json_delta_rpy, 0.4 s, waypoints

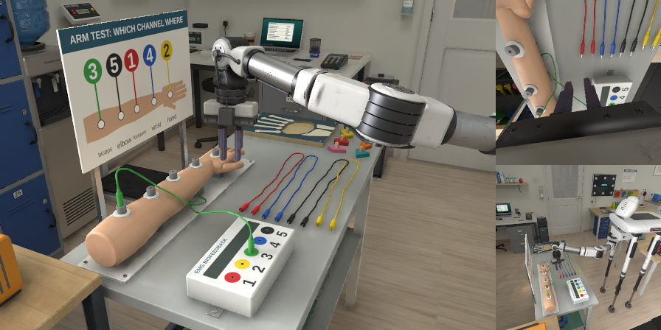R 845 192 155, -5 11 -99, -95 -32 1, 22. Base. Camera 349 920 540, 48 -77 -42, -85 -53 0

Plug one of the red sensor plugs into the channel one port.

{"arm": {"position": {"x": -15.6, "y": -53.0, "z": -49.5}, "rotation": {"roll": 16.4, "pitch": 5.2, "yaw": -17.4}}, "base": {"forward": 0.2, "left": 0.0, "turn_left": 0.0}}
